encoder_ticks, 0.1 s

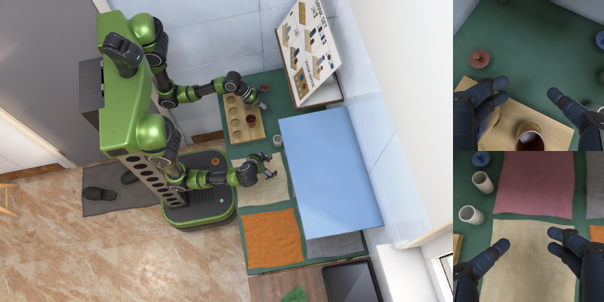R joints 17 -11 130 51 -104 72, 460 -218 158, 52 8 -85, 15 -99 0, 50, tips 0 -34 145, 12 33 147, -12 33 147. L joints -12 -11 126 21 -69 111, 502 135 134, 49 18 -85, 35 -94 1, 51, tips 0 34 145, 12 -34 146, -12 -34 147. Torso joints 609. Base. Camera 382 -832 1825, -6 40 -91, 98 -16 -13
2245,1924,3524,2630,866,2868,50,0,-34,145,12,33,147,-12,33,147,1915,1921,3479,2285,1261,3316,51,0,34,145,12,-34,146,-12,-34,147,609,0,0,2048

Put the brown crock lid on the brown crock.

2246,1924,3525,2631,866,2868,50,0,-34,145,12,34,146,-12,34,146,2043,1997,3421,2348,1159,3339,48,0,34,146,12,-33,146,-12,-33,147,609,0,0,2048
